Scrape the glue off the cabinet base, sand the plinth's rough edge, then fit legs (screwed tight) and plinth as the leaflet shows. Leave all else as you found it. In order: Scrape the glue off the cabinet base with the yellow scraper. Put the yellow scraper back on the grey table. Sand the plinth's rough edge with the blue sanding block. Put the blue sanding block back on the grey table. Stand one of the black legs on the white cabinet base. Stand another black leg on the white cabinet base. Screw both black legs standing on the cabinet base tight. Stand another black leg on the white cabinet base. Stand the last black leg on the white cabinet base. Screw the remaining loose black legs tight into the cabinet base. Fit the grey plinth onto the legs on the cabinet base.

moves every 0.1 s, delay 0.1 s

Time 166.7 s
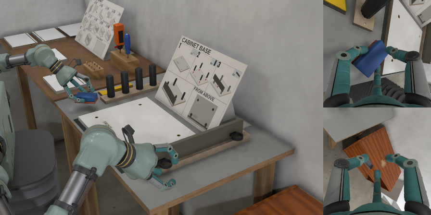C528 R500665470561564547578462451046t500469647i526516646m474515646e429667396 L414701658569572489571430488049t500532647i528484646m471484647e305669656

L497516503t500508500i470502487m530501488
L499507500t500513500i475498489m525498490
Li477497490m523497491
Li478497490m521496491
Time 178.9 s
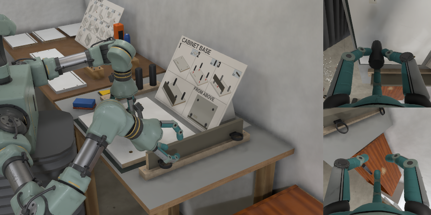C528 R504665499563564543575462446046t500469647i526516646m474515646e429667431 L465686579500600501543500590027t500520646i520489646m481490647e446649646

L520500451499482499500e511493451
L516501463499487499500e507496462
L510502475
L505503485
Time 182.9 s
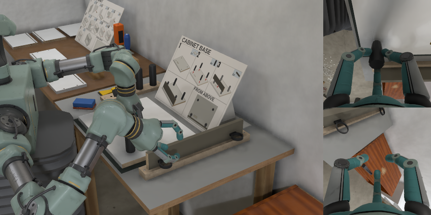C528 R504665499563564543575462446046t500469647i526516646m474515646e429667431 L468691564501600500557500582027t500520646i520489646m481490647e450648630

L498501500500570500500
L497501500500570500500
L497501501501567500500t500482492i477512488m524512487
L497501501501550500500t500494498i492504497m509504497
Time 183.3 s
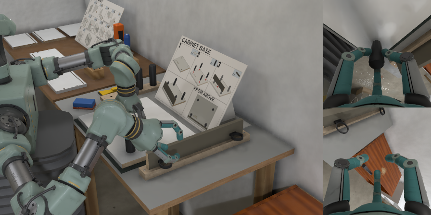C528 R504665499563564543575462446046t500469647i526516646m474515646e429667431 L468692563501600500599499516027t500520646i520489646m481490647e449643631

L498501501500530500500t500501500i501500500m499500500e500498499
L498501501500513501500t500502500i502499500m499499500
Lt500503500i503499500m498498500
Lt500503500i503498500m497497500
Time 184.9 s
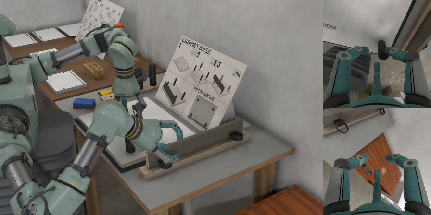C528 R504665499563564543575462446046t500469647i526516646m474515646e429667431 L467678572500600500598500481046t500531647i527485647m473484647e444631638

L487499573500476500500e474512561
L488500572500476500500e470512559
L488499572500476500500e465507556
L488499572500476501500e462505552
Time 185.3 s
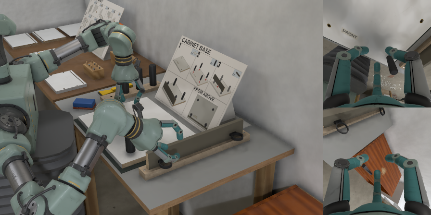C528 R504665499563564543575462446046t500469647i526516646m474515646e429667431 L464677597501600500600499508046t500531647i527485647m473484647e437634660

L487499572500476501500
L487499572500476500500
L488499572501476500500
L488499572501476500500
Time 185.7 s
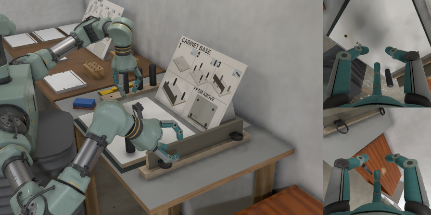C528 R504665499563564543575462446046t500469647i526516646m474515646e429667430 L461677621500600499593500536046t500531647i527485647m473484647e423636678

L488499572500476500500
L488499572500476500500
L488499573500476500500
L488499572501476500500
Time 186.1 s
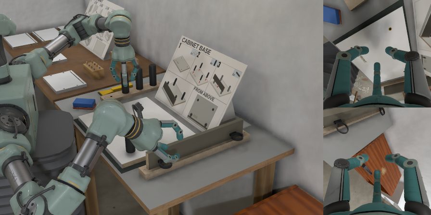C528 R504665499563564543575462446046t500469647i526516646m474515646e429667430 L458677645500600499580500560046t500531647i527485647m473484647e408637691

L488499572501476500500
L488499572501476500500
L488499567500478500500
L490500557500481500500
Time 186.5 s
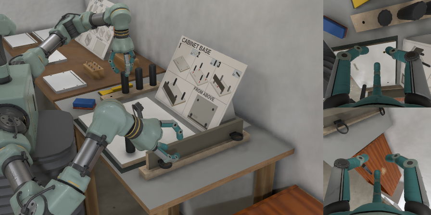C528 R504665499563564543575462446046t500469647i526516646m474515646e429667431 L456677670500600500560500580046t500531647i527485647m473484647e394639698

L492503542500486500500
L495507524501492500500
L498508511
L499506503501499500500
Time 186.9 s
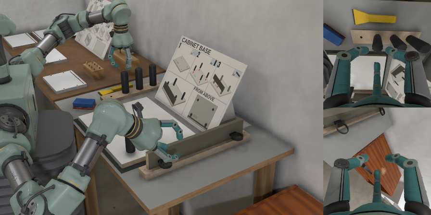C528 R504665499563564543575462446046t500469647i526516646m474515646e429667431 L453679686500600499544501590046t500531647i527485647m473484647e388640701

hold
hold
L499499499
hold
hold
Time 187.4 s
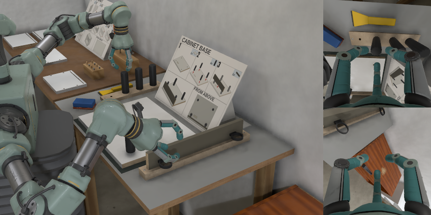C528 R504665499563564543575462446046t500469647i526516646m474515646e429667431 L454680687500600500543500590046t500531647i527485647m473484647e387641701

hold
hold
hold
L499499498
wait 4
L499507499
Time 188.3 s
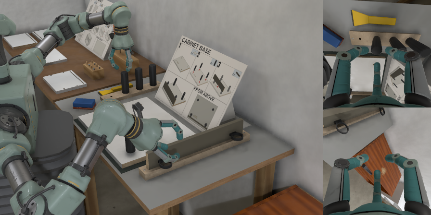C528 R504665499563565543575462446046t500469647i526516646m474515646e429667431 L454680686500600500543500590046t500531647i527485647m473484647e387641701

L498516498
L498523498
L498525499
L499525500
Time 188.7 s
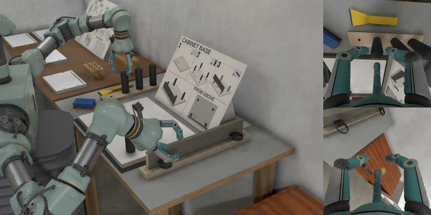C528 R504665499563565543575462446046t500469647i526516646m474515646e429667431 L453686686500600500543500590046t500531647i527485647m473484647e387644702

L499523500t500495500i496502500m505503500
L499516499t500488500i490506500m511507500
L499508499t500487500i490506500m511507500
Lt500494500i492505500m508504499
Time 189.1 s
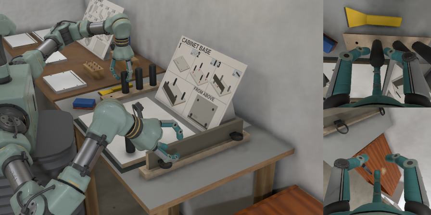C528 R504665499563565543575462446046t500469647i526516646m474515646e429667431 L453693686500600500543500590032t500523647i521487647m479488647e386648703

Lt500495497i493504496m508504495
Lt500486492i482511489m518510488
Lt500478487i473515481m527515481
L499499500
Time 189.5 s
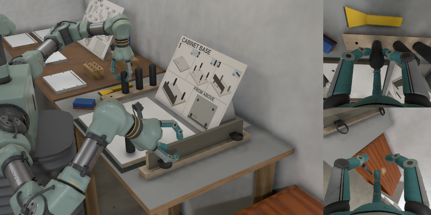C528 R504665499563564543575462446046t500469647i526516646m474515646e429667431 L453694686500600500543500590028t500521646i520489646m481489646e386648703

Lm526515483
R494500507498500502500 L498493499
R487501519495499506500 L498484498
R478504535491498511500 L495477487500498500500
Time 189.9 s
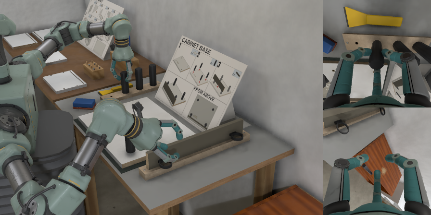C528 R503665500563566542575462446046t500469647i526516646m474515646e429667431 L453693686500600500543500590027t500520645i519489646m481489646e386648703

R472505548488497515500 L491477470500494500500
R467506555486497517500 L486483453500489500500
R465506557486497517500 L482489442500483500500
R464507557485497517500 L481493438499479500500
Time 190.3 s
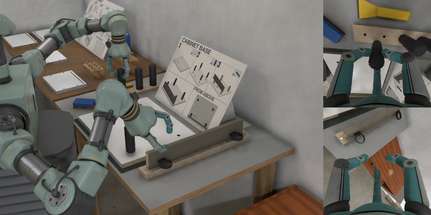C528 R495668516549580534583470453046t500469647i526516646m474515646e443663441 L450686676501600500536499593027t500520645i519489646m481489646e387646702

R464507557485497518500 L480496438499477500500
R465508558485497518500e542472567 L481498439499476500500
R465508558486497518500e536473570 L482500440499476501500
R465508558486497518500e530474572 L482500440499475501500
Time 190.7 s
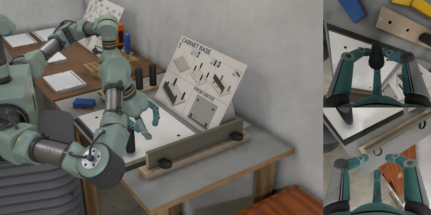C528 R483671536530593521590481460046t500469647i526516646m474515646e460652460 L443686655501600500510500599027t500520645i519489646m481489646e392647701

R465508557486498518500 L482499440499475500500
R468508553486498517500 L482499443499476500500
R471507547488498515500 L484499450499479500500
R478507536491498511500e507490548 L488501460499484500500
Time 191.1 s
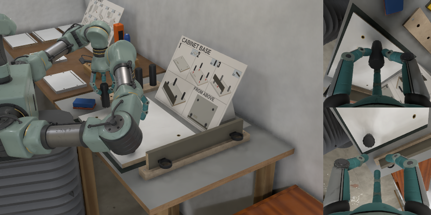C528 R472675555509599506593494465046t500469647i526516646m474515646e470644484 L437686636501600500482500598027t500520645i519489646m481489646e404649695

R485509522495499507500 L491503471
R492509510498499503500 L494503481
hold
hold
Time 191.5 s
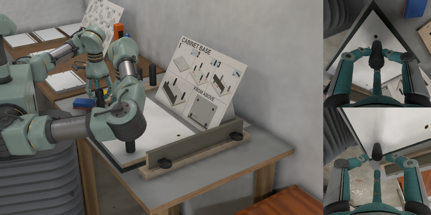C528 R467678563500600500594500466046t500469647i526516646m474515646e472642497 L434687627501600500472501596027t500520645i519489646m481489646e414651690

hold
L499499499
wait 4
R500509500 L493500500
R500518501 L488501501
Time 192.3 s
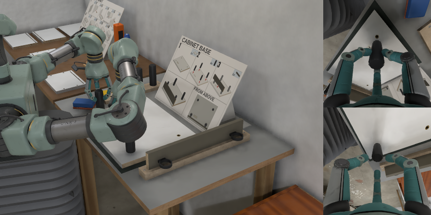C528 R467678563500600500594500467046t500469647i526516646m474515646e472643497 L434687626500600499472501596027t500520645i519489646m481489646e414652689

R500525501 L485503502
R499526500 L486504502
R499524499 L490504501
R499523499t500504500i497498500m503498500 L493503500
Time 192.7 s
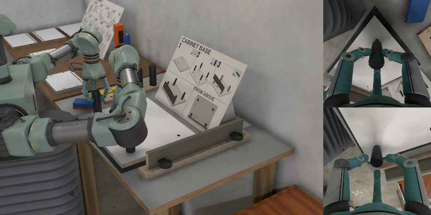C528 R468685563500600500594500467046t500469647i526516646m474515646e473648497 L430688627501600499472501596027t500520645i519489646m481489646e413653691

R499516499t500512500i490494500m510494500 L497503499
Rt500512500 L498503499i473515482m526514483
R499502499t500511500i490494500m510494500 L499503499
Rt500505497i495496497m506496497 L499503499
